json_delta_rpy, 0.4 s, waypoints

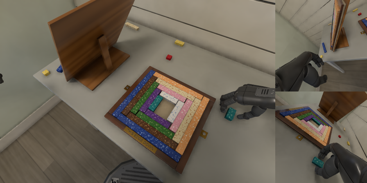R 370 -287 823, 0 -1 -100, 52 86 -1, 36, tips 15 22 124, 24 72 126, 6 73 126, -10 40 66, -21 39 60. L 304 411 975, 0 0 -100, -100 0 0, 34, tips 15 -23 124, 24 -71 125, 6 -72 125, -10 -40 66, -22 -39 60. Base. Head 6 47. Camera 155 8 1241, 54 7 -84, 10 -99 -2

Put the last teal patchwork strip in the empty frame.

{"right": {"position": {"x": 0.3, "y": 0.5, "z": -2.9}, "rotation": {"roll": 0.5, "pitch": -0.1, "yaw": -0.5}, "grip": 0.31, "thumb": {"thumb_x": 0.0, "thumb_y": 6.0, "thumb_z": 0.0}, "index": {"index_x": 0.0, "index_y": -6.0, "index_z": 0.0}, "middle": {"middle_x": 0.0, "middle_y": -6.0, "middle_z": 0.0}, "ring": {"ring_x": -0.1, "ring_y": 0.1, "ring_z": -0.6}, "little": {"little_x": 0.2, "little_y": -0.1, "little_z": 0.0}}, "left": {"position": {"x": 0.1, "y": 0.2, "z": -0.1}, "grip": 0.36, "thumb": {"thumb_x": 0.2, "thumb_y": 0.5, "thumb_z": 0.0}, "little": {"little_x": 0.2, "little_y": 0.0, "little_z": 0.1}}, "base": {"forward": 0.0, "left": 0.1, "turn_left": 0.0}}
